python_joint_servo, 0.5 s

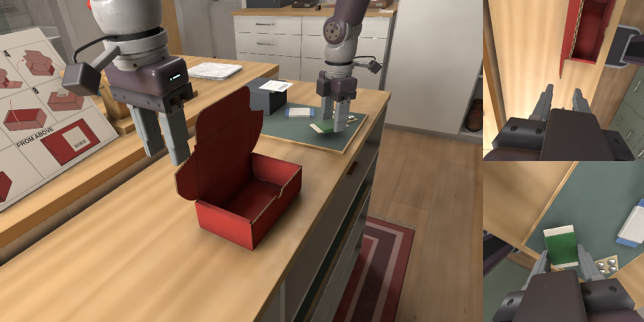R joints 19 46 16 99 -1 20 -66, 414 -321 47, 1 0 -100, 75 -67 1, 53. L joints -3 43 -2 91 4 49 -92, 503 156 199, 0 -5 -100, -100 4 -1, 40. Torso joints 729. Base. Camera 206 411 407, 48 -70 -53, -85 -52 -7
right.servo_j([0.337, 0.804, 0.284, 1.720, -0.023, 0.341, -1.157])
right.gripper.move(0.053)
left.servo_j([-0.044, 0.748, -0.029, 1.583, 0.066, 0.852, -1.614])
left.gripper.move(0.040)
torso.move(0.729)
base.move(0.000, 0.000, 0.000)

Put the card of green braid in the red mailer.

right.servo_j([-0.042, 0.681, 0.266, 1.776, 0.004, 0.430, -0.319])
right.gripper.move(0.030)
